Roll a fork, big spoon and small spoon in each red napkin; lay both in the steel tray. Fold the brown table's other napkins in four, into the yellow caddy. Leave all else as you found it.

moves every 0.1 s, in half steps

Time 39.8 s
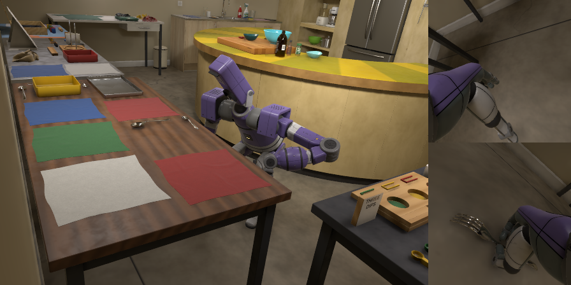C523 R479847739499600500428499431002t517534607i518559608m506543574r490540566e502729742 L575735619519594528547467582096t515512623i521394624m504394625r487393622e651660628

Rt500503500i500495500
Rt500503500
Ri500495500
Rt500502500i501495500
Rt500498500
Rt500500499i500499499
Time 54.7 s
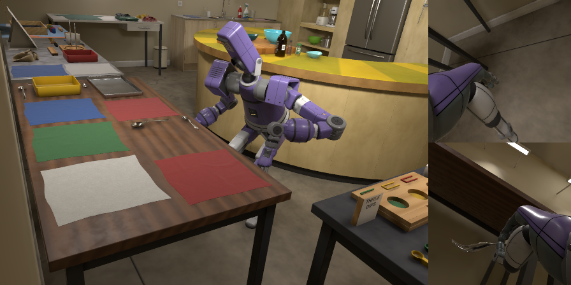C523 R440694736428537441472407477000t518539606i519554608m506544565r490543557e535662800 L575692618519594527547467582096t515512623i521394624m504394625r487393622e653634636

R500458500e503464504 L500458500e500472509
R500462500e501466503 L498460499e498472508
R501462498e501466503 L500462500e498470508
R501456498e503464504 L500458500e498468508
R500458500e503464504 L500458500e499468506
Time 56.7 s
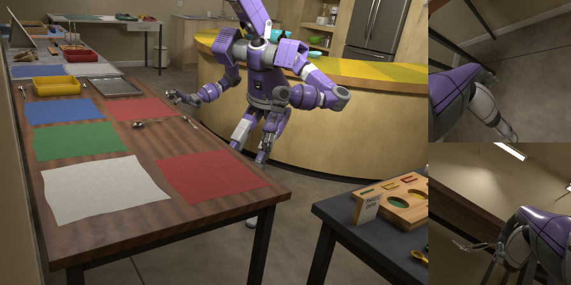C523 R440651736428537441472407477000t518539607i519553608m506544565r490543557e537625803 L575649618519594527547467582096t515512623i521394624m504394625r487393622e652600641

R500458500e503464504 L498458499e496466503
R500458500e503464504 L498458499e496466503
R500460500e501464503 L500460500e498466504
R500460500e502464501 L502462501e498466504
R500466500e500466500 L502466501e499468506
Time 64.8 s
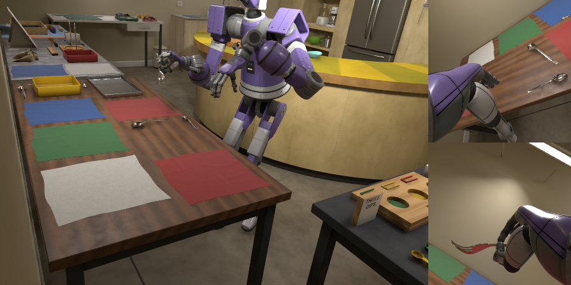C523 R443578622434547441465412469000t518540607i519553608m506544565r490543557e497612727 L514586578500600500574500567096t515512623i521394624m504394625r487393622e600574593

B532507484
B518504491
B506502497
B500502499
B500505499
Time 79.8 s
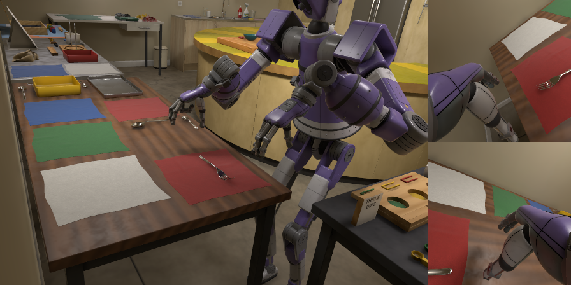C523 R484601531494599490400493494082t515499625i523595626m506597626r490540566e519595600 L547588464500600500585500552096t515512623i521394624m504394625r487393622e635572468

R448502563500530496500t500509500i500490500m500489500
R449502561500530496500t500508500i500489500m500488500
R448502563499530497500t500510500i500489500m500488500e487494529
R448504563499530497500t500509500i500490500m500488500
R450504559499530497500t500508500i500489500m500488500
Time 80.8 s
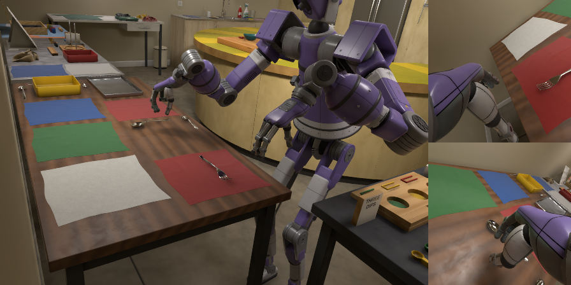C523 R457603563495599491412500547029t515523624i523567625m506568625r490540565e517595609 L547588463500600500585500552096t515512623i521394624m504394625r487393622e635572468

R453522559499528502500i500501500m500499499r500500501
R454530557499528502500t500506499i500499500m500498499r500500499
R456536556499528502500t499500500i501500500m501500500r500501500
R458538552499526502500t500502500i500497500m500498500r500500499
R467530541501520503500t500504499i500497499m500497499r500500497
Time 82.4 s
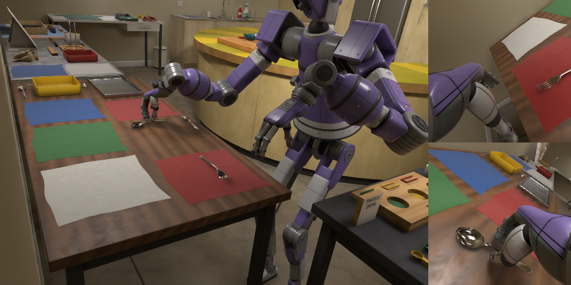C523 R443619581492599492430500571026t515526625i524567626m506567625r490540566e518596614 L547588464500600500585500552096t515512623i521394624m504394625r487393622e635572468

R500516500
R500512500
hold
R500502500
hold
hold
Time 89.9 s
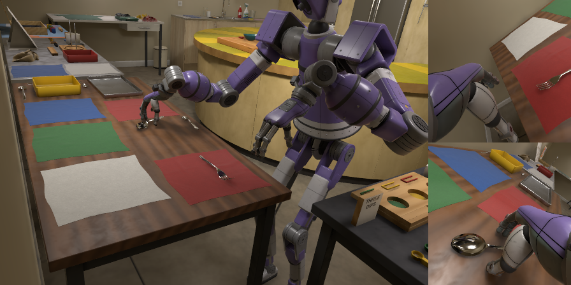C523 R443621581492599492430500571062t515508624i524585626m507585625r490540566e519597615 L547588464500600500585500552096t515512623i521394624m504394625r487393622e635572468

hold
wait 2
R498494495501492498500
R495490488504484497500
R490488481504476497500
R489490478505472496500
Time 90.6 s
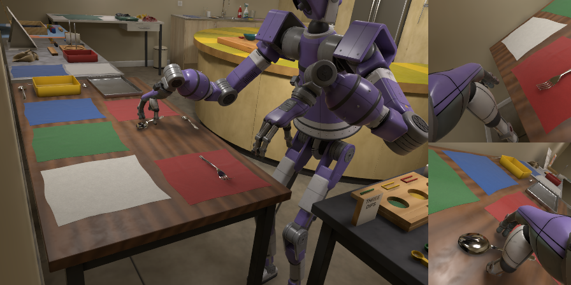C523 R442619578495600493421500561062t515508624i524585626m507585625r490540566e517596615 L547588464500600500585500552096t515512623i521394624m504394625r487393622e635572468

R486492475505474496500
R487500473504478497500
R487508470504480497500
R488512471504482497500
R489512478503486499500
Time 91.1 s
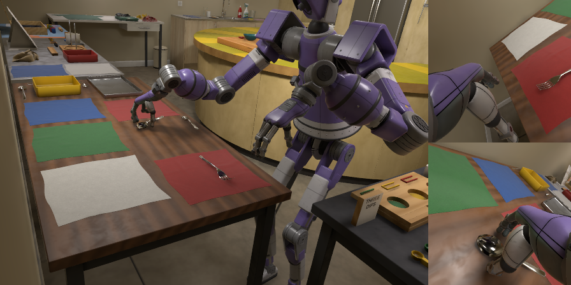C523 R439620571499600497410500544062t515508624i524585626m507585625r490540566e514593612 L547588464500600500585500552096t515512623i521394624m504394625r487393622e635572468

R492510485502492501500
R497506494500496500500
hold
hold
R500500500
Rt500504500i500498500m500497500
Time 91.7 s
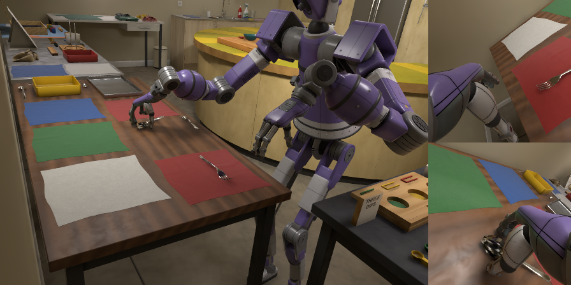C523 R438621570499600497409500542062t515508624i524585626m507585625r490540566e514593611 L547588464500600500585500552096t515512623i521394624m504394625r487393622e635572468

Rt500506500i500496500m500495500
Ri500496500
Rt500505500i500495500m500495500
Rt500504500i500495500m500495500
Rt500504500i500495500m500495500
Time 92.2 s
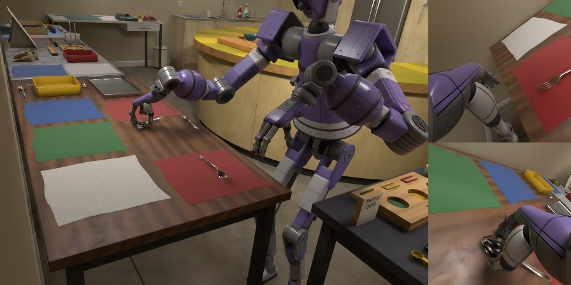C523 R438621570499600497409500542047t515516624i524578626m507577625r490540566e514593611 L547588464500600500585500552096t515512623i521394624m504394625r487393622e635572468

Rt500504500i500495500m500495500
Rt500504500i500494500m500495500
Rt500504500i500494500m500495500
Rt500504500i500494500m500495500
Rt500504500i500494500m500495500
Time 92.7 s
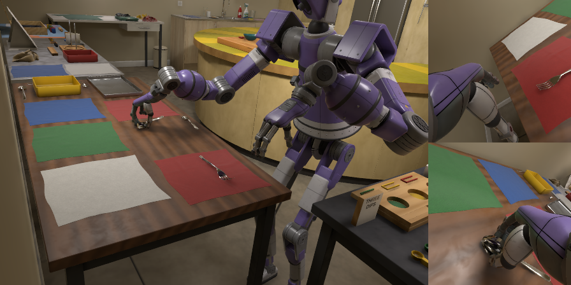C523 R438621570499600497409500542033t515521624i524569626m507569625r490540566e514593611 L547588464500600500585500552096t515512623i521394624m504394625r487393622e635572468

Rt500504500i500494500m500495500
Rt500504500i500494500m500495500
Rt500504500i500494500m500495500
Rt500504500i500493500m500495500
Rt500502500i500493499m500495500
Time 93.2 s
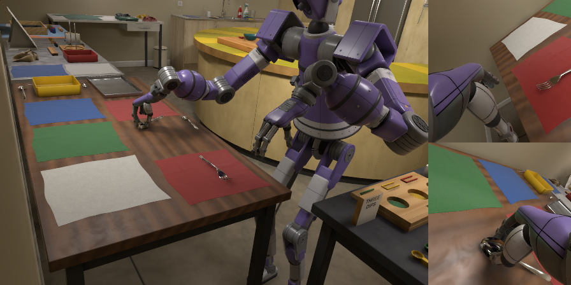C523 R438621570499600497409500542021t515525625i524561626m507562625r490540566e514593611 L547588464500600500585500552096t515512623i521394624m504394625r487393622e635572468

Rt500500499i500499499m500495500
Rm500495500
Rm500495500
Rt500504500i500498500m500499499
Rt501510499i499495499m499498498r500500498
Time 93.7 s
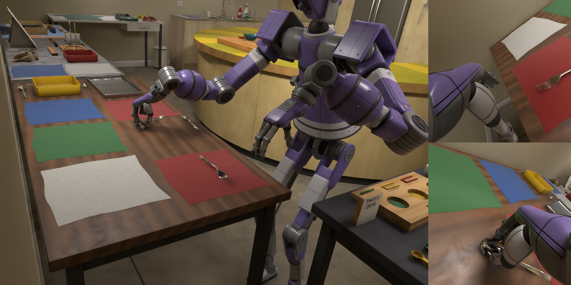C523 R438621570499600497409500542019t515525624i524559625m507558626r490540566e514593611 L547588464500600500585500552096t515512623i521394624m504394625r487393622e635572468

Rt501512498i499495499m499497498r500500497
hold
Rm500498499r500500497
Rr500500497
hold
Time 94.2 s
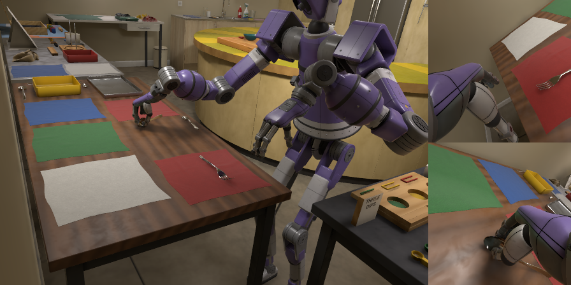C523 R438621570499600497409500542006t516535622i523556624m506555624r490540561e514593611 L547588464500600500585500552096t515512623i521394624m504394625r487393622e635572468

Rr500501497
Rt500503500i500497500m500497500
Rr500501497
Rt499498502i501499501m500498501r500499507
Rt499494502i501498501m500503501r500499508
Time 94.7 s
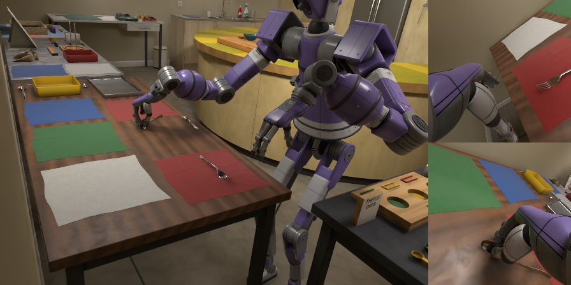C523 R438621570499600497409500542004t516535624i524554625m506553625r490540562e514593611 L547588464500600500585500552096t515512623i521394624m504394625r487393622e635572468

Rt499500500i500501500m500501500
Rt500508498i499497498m500496498r500501500
Rt501511497i499496498m500494498r500500497
Rt500498501i500502501m500499501r500500501
Rt500499500i500501500m500501500
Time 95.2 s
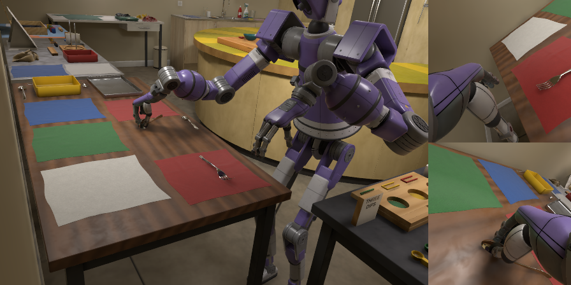C523 R438621570499600497409500542002t515536624i524554625m506553625r490540565e514593611 L547588464500600500585500552096t515512623i521394624m504394625r487393622e635572468

Rt500504499i499499499m500499499r500501500
Rt501508498i499497499m500497498r500500497
R500496500r500500497
R500492500i500497499r500500497
R500488500i500496499m499496499r500500497
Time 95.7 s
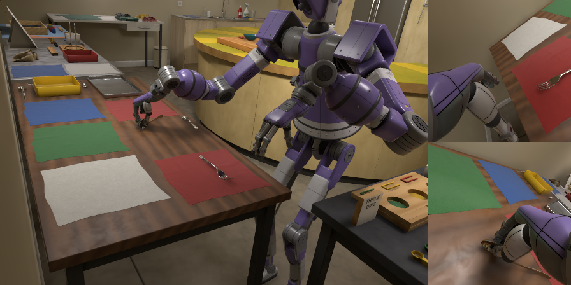C523 R438620570499600497409500542000t516538623i523553625m506553624r490541562e514593611 L547588464500600500585500552096t515512623i521394624m504394625r487393622e635572468

R500484500t500506498
R501480498i499496499r500500497
R502478496t500507498m500496498
R504476493
R506474489r500501498
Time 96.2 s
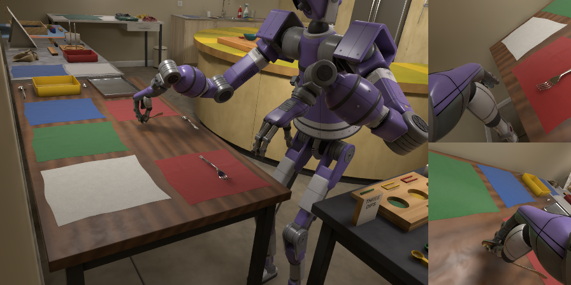C523 R439614569498600497409500542000t515538623i523552625m506552625r490541558e513591610 L547588464500600500585500552096t515512623i521394624m504394625r487393622e635572468

R507476488
R507478488
R505486491r500501499
hold
hold
hold
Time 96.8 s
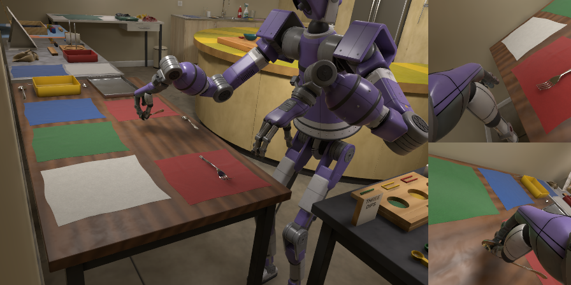C523 R440611566499600497409500542000t515538623i523552625m506552625r490543556e512590608 L547588464500600500585500552096t515512623i521394624m504394625r487393622e635572468

R514496487499494497500 L501500498
R528492474499488497500 L502500496
R540490460500484496500 L503500495
R546488452499480493500 L504500493
R548488449499480493500 L504500493
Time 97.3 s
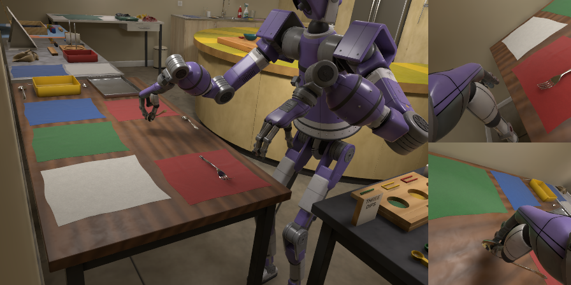C523 R448609559502600497405503531000t515538623i523552625m506552625r490543556e513592606 L548588463500600500585500552096t515512623i521394624m504394625r487393622e636572468

R548488449501480494500 L506500494
R548490449502478492500 L506500492
R550490450500478491500e502498479 L505500491
R550492450499480493500e504498480 L504500493
R548492449499480493500 L503500495
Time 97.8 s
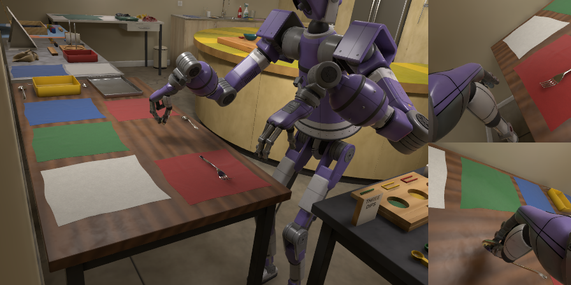C523 R462606545509600499401509512000t515538623i523552625m506552625r490543556e515592600 L549588461500600500585500552096t515512623i521394624m504394625r487393622e638571468

R549494447499478493500 L504500493
R549498447499478493500 L505502491
R549500447501482494500e497492480 L505500491
R548500449502484492500e484482487 L504498493
R547500450502484492500e482478488 L504498493
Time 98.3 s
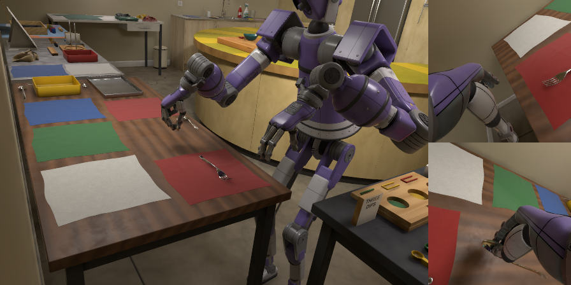C523 R475606530515599502401515494000t515538623i523552625m506552625r490543556e515590593 L550588459500600500585500552096t515512623i521394624m504394625r487393622e639571468

R550500450501484494500e483476484 L505500491
R552500446501484494500e484474483 L506502492
R553500444499484493500e486472479 L506500492
R552502446500484491500e488472475 L505500491
R552502446500484491500e487470473 L505500491
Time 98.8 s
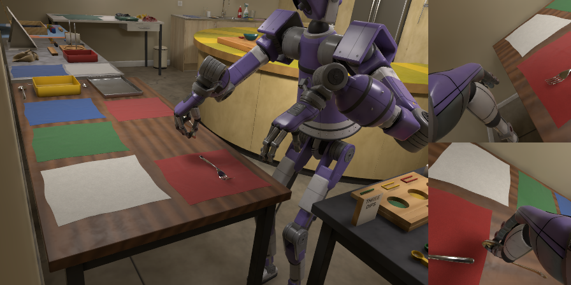C523 R490606516521598506405522479000t515538623i523552625m506552625r490543556e511583588 L551588456500600500585500552096t515512623i521394624m504394625r487393622e641570468

R549504447501484494500e488468471 L505500491
R549502447501482494500e492466468 L505500491
R549504447501482494500e496464466 L506500492
R547504446501484494500e497464464 L506500492
R545504445499484493500e498462461 L505500491
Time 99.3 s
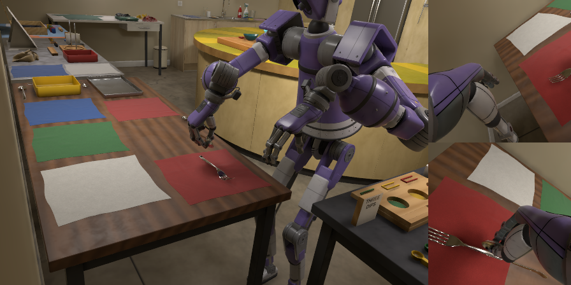C523 R503607502525596511410527465000t515538623i523552625m506552625r490543556e510573579 L553588454500600500585500552096t515512623i521394624m504394625r487393622e643569468

R545506447500486491500i499495498e509470457 L505500491
R542508448501488494500e522482455 L505500491
R544514444500488496500e531488451 L506502492
R541522445502490496500e530482453 L506500492
R536526449502492496500e525472457 L505498491
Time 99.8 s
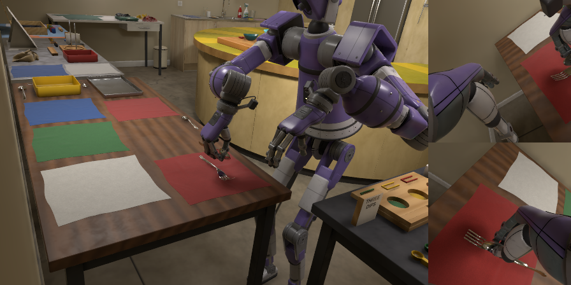C523 R515610487529594516417533455000t515537624i523552625m506552625r490543556e516567566 L554588452500600500585500552096t515512623i521394624m504394625r487393622e645568468

R528524461499494497500e518474467 L504500493
R517514473498496499500e511480479 L503500495
R509508487e506488489
hold
R499498502500500500500
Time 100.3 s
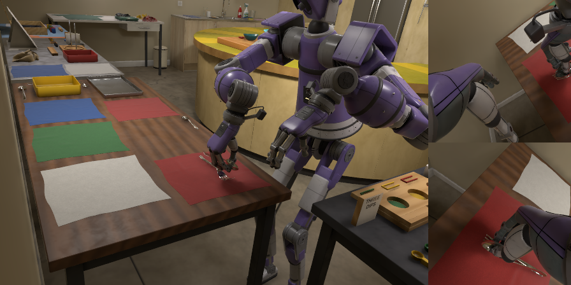C523 R520614481529594517419534452000t515537624i523552625m506552625r490543556e519562560 L555588451500600500585500552096t515512623i521394624m504394625r487393622e646567468

hold
R498500499
R498504499
R499508502
R498512504e494500503
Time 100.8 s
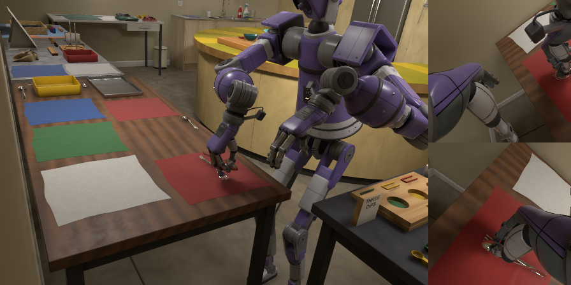C523 R520615481530594517419534453000t515537624i523552625m506552625r490543556e519563560 L555588451500600500585500552096t515512623i521394624m504394625r487393622e646567468

R498512504e494496503
R498510504e494496503
R499508502e496496503
R499510502e497498501
R500508500e497494501
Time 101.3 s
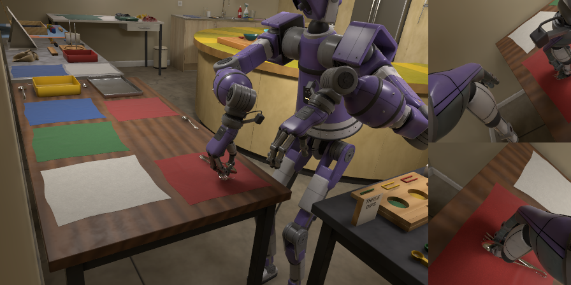C523 R519618482529594517419534452000t515537624i523552625m506552625r490543556e517562561 L555588451500600500585500552096t515512623i521394624m504394625r487393622e646567468

R500508500e498494499
R500506500e498494499
Re497496501
R500502500
hold
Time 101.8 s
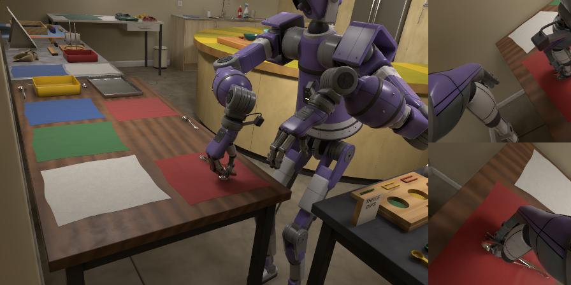C523 R519620482529594517419534453000t515537624i523552625m506552625r490543556e517561561 L555588451500600500585500552096t515512623i521394624m504394625r487393622e646567468

hold
Rt501505499i499497499m500497499
Rt500501500i500499500m500499500
Rt500499500i500501500m500501500
Rt500499500i500501500m500502500
Rt500498500i500502500m500502500
Rt500498500i500503500m500503500
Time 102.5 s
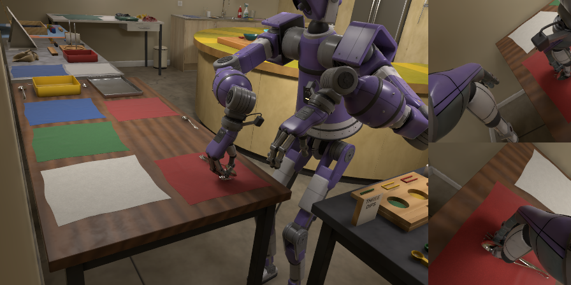C523 R519620482529594517419534452004t515535624i524554625m506554625r490543556e517561561 L555588451500600500585500552096t515512623i521394624m504394625r487393622e646567468

Rt500493500i500509500m500509500r500499502
Rt500488500i500513500m500514500r500499505
Rt500483500i500515500m500517500r500498506
Rt500484500i501521500m500517500r500498506
Rt500490500i500520500m500511500r500499505
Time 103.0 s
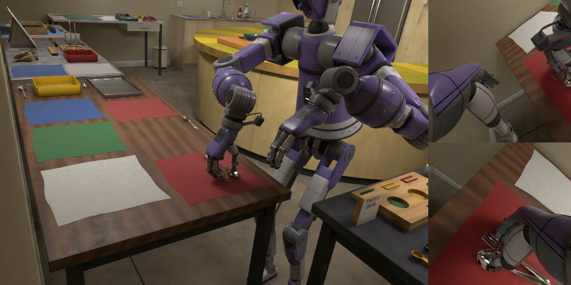C523 R519619482529594517419534452039t515518624i524571625m506574625r490540562e517561561 L555588451500600500585500552096t515512623i521394624m504394625r487393622e646567468

Rt500496500i500516500
Ri500502500
Ri500497501r500500501
Ri500496501
hold
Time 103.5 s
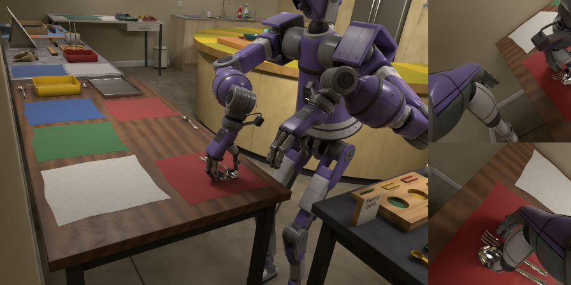C523 R519620482529594517419534452051t515514624i524581625m506579625r490540566e517561561 L555588451500600500585500552096t515512623i521394624m504394625r487393622e646567468

hold
hold
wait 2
R496472503499500502500e486474504
R494446508498500504500t500505500i500497500m500498500r500500499e475458509
R489442517497500505500t500502500i500498500r500501500e469464520
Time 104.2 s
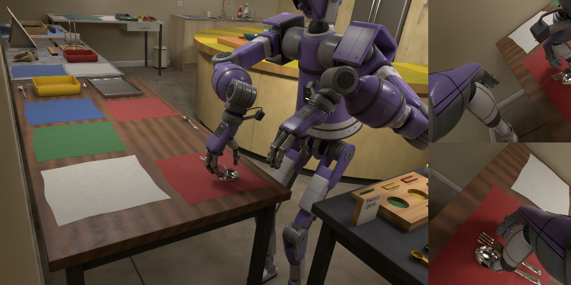C523 R518614482528595516418532452049t515515624i523579626m506579625r490540566e514556562 L555588451500600500585500552096t515512623i521394624m504394625r487393622e646567468

R488456527496500507500t500503500r500501500
R483468541496500507500t500499500r500500501
R478476558496498507500
R476484574497498505500t500499500
R473488583497500505500
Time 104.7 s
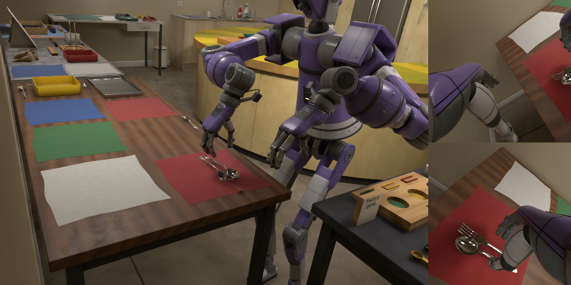C523 R513605496521597512417525450046t515516624i523577626m506577625r490540566e503554575 L555588451500600500585500552096t515512623i521394624m504394625r487393622e646567468

R470490593496500507500
R469492599496498507500
R468494606497498505500
R468496606497500505500
R469498604497500505500
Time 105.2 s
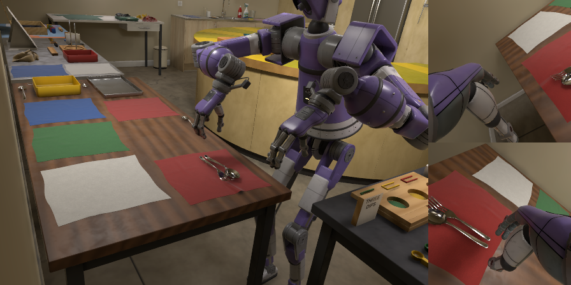C523 R505603522515599508416517449046t515516624i523577626m506577625r490540567e493555603 L555588451500600500585500552096t515512623i521394624m504394625r487393622e646567468

R471498596499500506500
R471500591500500504500e499486599
R471502587499500502500e504482598
R471502587499500502500e512484600
R472504590499500502500e520484602
